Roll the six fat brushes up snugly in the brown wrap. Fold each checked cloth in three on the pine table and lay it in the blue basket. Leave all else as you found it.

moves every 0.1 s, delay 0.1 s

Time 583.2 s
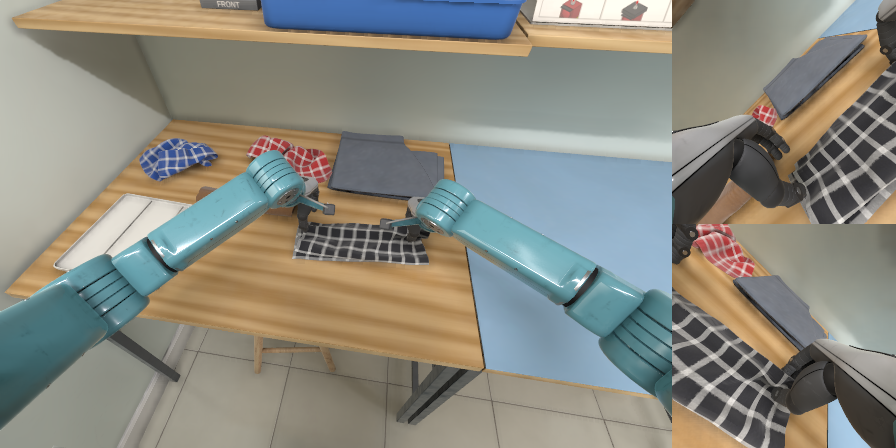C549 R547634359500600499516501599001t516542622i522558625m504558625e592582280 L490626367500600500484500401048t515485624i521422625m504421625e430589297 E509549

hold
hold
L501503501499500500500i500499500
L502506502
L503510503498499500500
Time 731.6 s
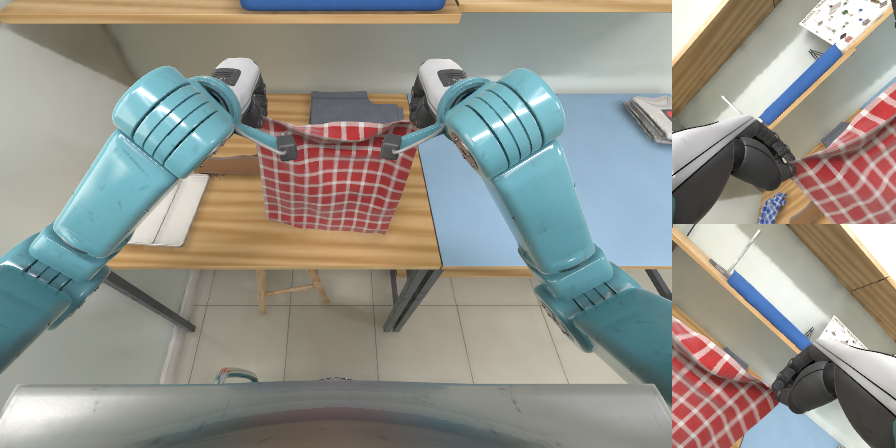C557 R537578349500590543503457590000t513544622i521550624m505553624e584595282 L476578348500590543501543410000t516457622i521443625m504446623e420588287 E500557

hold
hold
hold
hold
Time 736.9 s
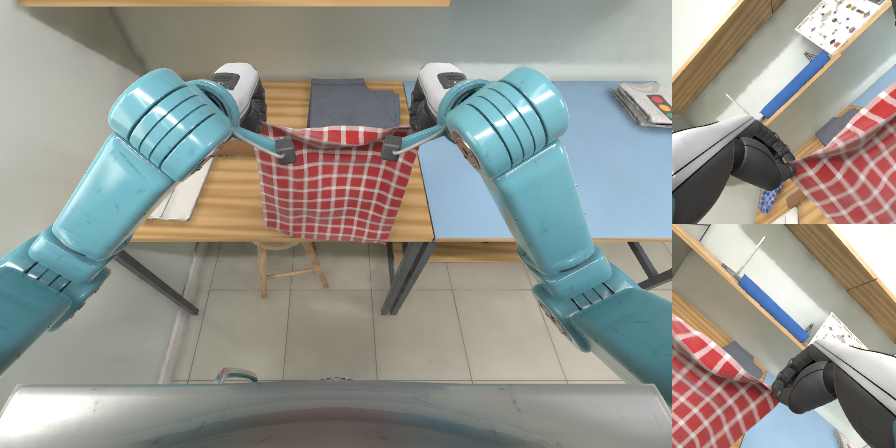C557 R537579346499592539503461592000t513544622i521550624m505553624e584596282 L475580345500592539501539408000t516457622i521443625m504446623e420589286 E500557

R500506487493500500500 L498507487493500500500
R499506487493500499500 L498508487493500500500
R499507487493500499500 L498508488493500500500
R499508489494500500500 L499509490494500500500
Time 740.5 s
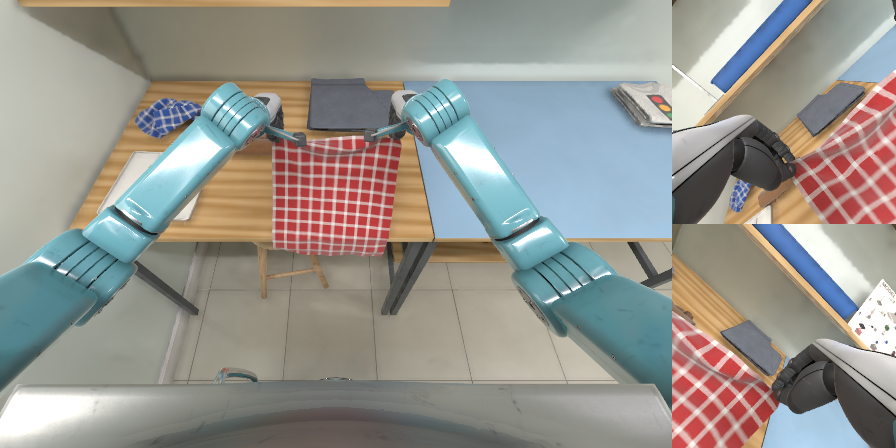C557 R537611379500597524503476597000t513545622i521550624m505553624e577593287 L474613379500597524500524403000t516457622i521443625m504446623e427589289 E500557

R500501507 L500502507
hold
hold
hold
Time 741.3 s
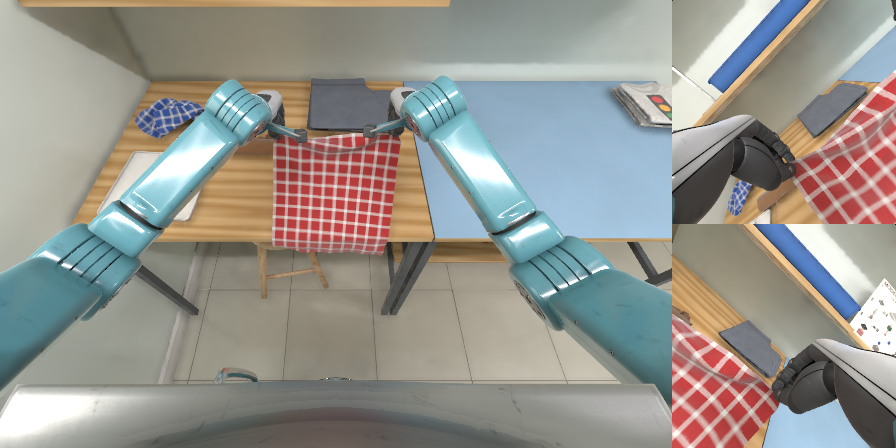C557 R537611381500597525503476597000t513545622i521550624m505553624e576593288 L474613380500597525500525403000t516457622i521443625m504446623e428589290 E500557

hold
hold
hold
hold
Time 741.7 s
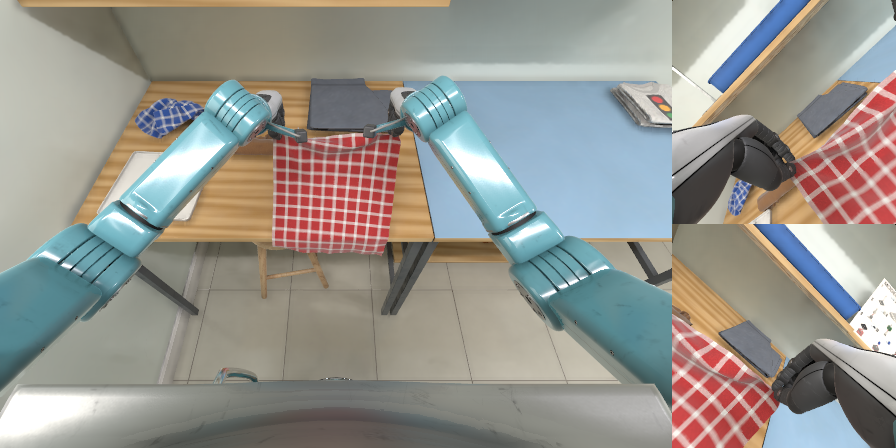C557 R537611381500597524503476597000t513545622i521550624m505553624e576593288 L474613380500597525500525403000t516457622i521443625m504446623e428589290 E500557

R500500502e504497503 L500500501
R500500503e506495504 L500500503
R501500506501500500500e505494505 L500499505
R500499507e503493505 L500499506501500500500
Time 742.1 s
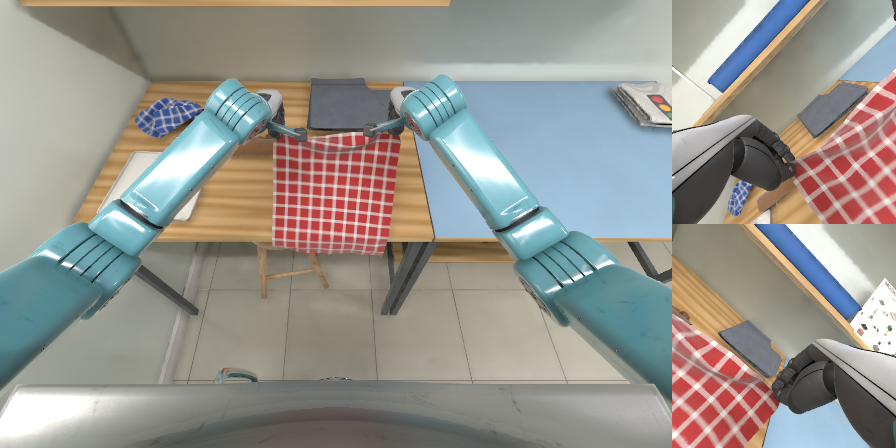C557 R537611382500597525503475597000t513545622i521550624m505553624e578591289 L474613382500597525500525403000t516457622i521443625m504446623e429588290 E500557

R500500508501500500500e500494505 L500500507
R500500509e498495505 L500500508501500500500
R500500510501500500500 L500500508501500500500
R500499511 L500500508
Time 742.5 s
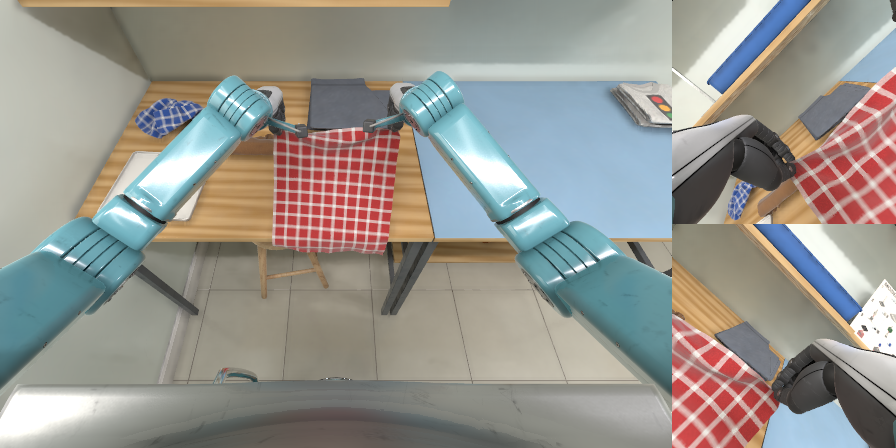C557 R537612386500597526503474597000t513545622i521550624m505553624e577589291 L474613385500597526500526403000t516457622i521443625m504446623e430587292 E500557

R500499510501500500500 L500500508501500500500
R500499510 L500500508
R500500509501500500500 L500500508501500500500
R500499508 L500500507
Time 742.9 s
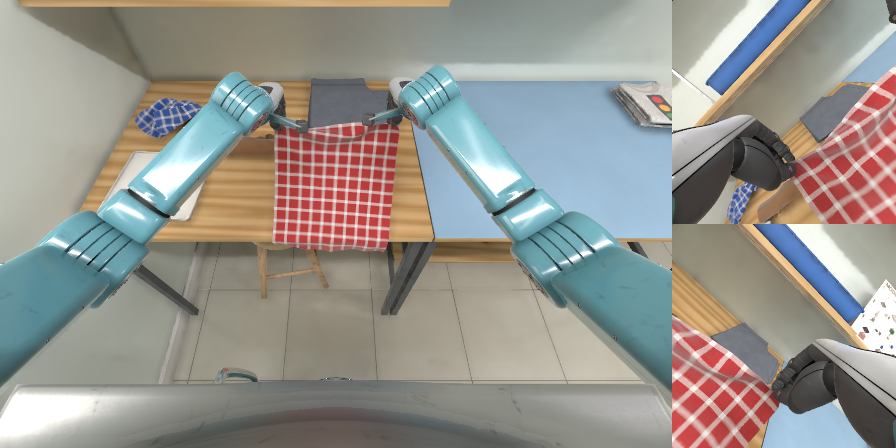C557 R537611390500596527503473596000t513545622i521550624m505553624e575586293 L474613388500596527500527404000t516457622i521443625m504446623e432586293 E500557

R500500506501500500500 L500500505501500500500
R500500504 L500500503
hold
hold
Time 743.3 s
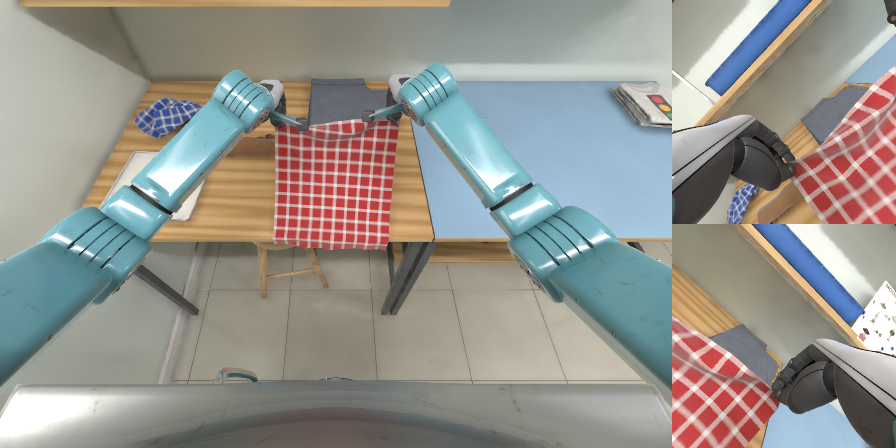C557 R537611392500596528503472596000t513545622i521550624m505553624e575586294 L474613390500596528500528404000t516457622i521443625m504446623e432585294 E500557

R500500500 L500500500
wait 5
R500500498 L500500498
R500500495 L500500496
R500500492 L499500492
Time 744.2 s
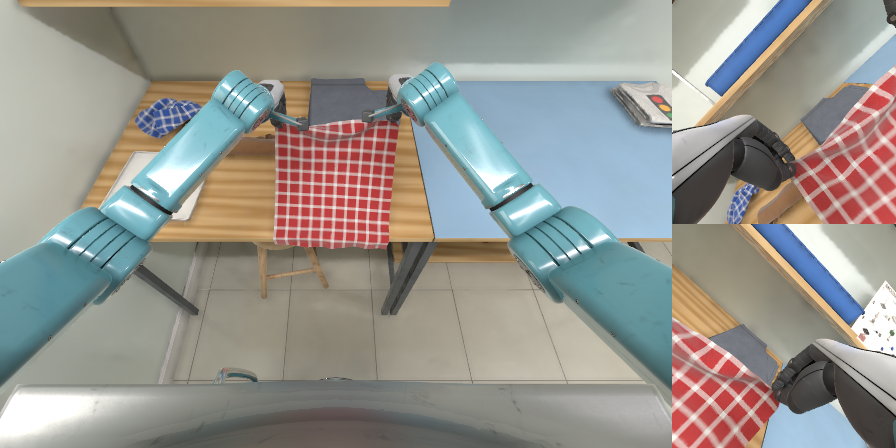C557 R537611391500596528503472596000t513545622i521550624m505553624e575586294 L474613389500596528500528404000t516457622i521443625m504446623e432586293 E500557

R500500489 L500500490499500500500e492502496
R500500486499500500500 L500500488
R500500485 L500499486499500499500
R500500485499500500500 L500500485
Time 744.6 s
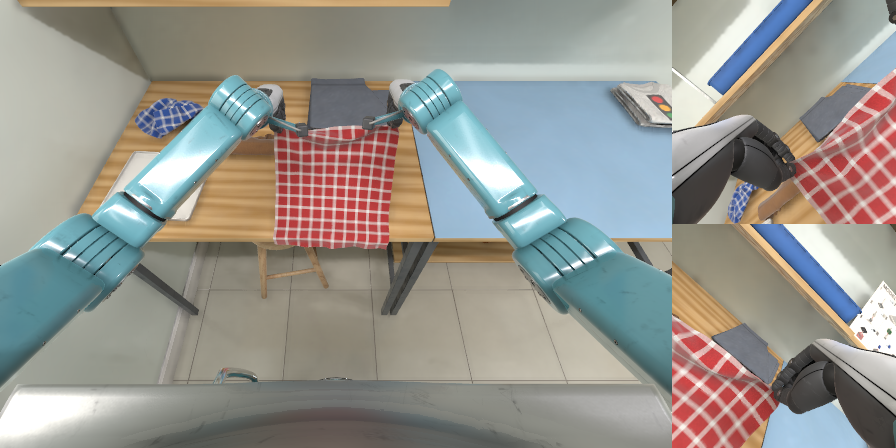C557 R537611385500596527503473596000t513545622i521550624m505553624e577589291 L474613384500596527500527404000t516457622i521443625m504446623e429587291 E500557

R500500484499500500500 L500501486499500500500
R500501484 L500502486
R500502484499500500500 L500503486498500500500
R500502485 L500503486
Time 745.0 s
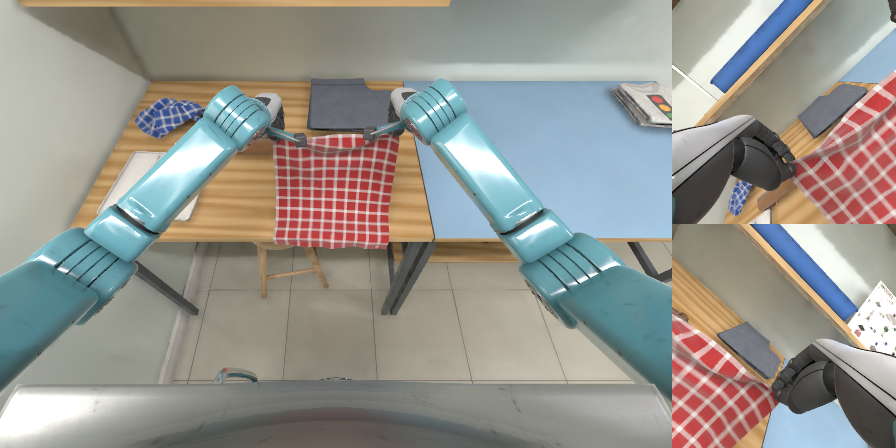C557 R537611378500597526503474597000t513545622i521550624m505553624e580592287 L474614377500597525500525403000t516457622i521443625m504446623e426590288 E500557

R500502485498500500500 L500503486
R500503485 L500504486499500500500
R500504485 L500505487
R500505485499500500500 L500507488499500500500
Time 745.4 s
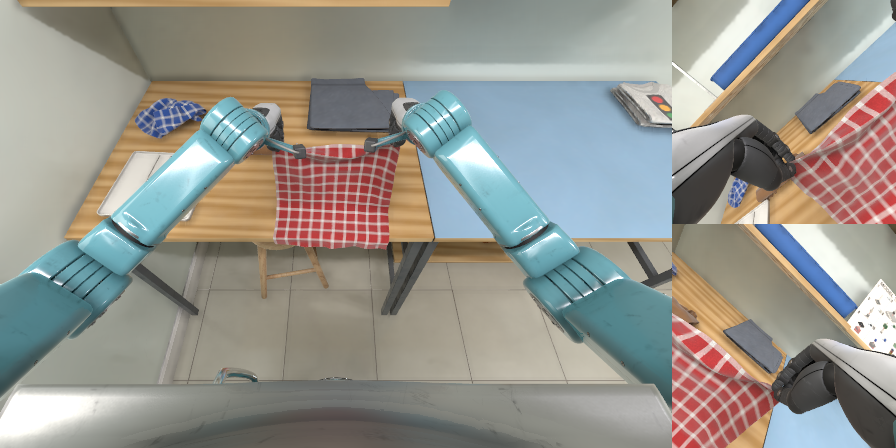C557 R537613371500597525503475597000t513545622i521550624m505553624e582595284 L474616371500597524500524403000t516457622i521443625m504446623e424592285 E500557

R500506485 L500507488499500500500
R500507486499500500500e506504493 L500508488498500500500
R500508487 L500509489
R500509488498500500500 L500510489
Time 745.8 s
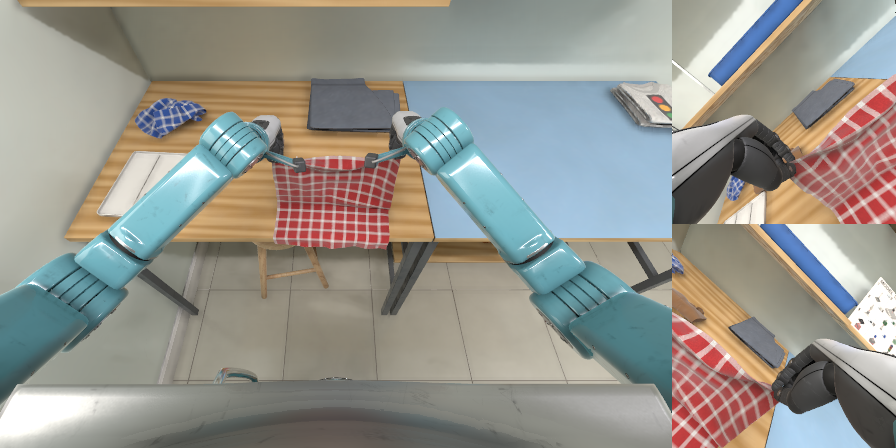C557 R537615366500597524503476597000t513545622i521550624m505553624e584597280 L474619367500597522500522403000t516457622i521443625m504446623e423595282 E500557

R499510488 L500510489499500500500
R499510488 L500509489
R500510488499500500500 L500509489499500500500
R500511488 L500510489499500500500
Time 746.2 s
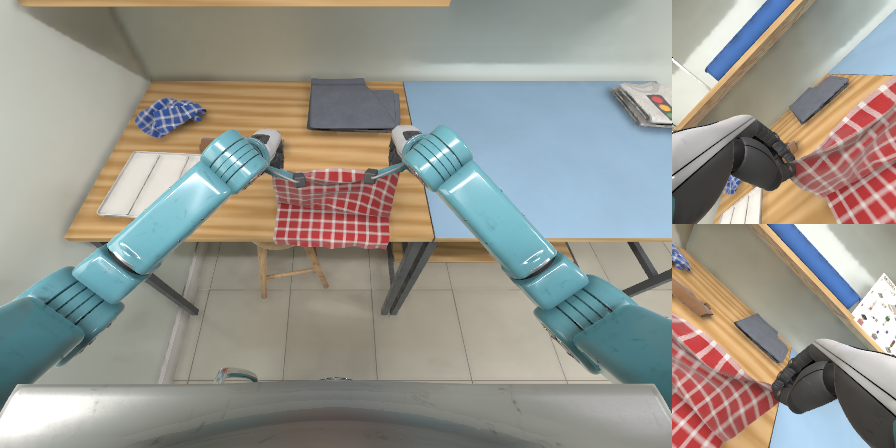C557 R536620360500598521503479598000t513545622i521550624m505553624e585600276 L474623361501598521500521402000t516457622i521443625m504446623e422597278 E500557

R500510488499500499500 L500510489499500500500e495502494
R500510488498500499500 L500510489499500500500
R501510488 L500510489498500500500
R501511488 L500510490
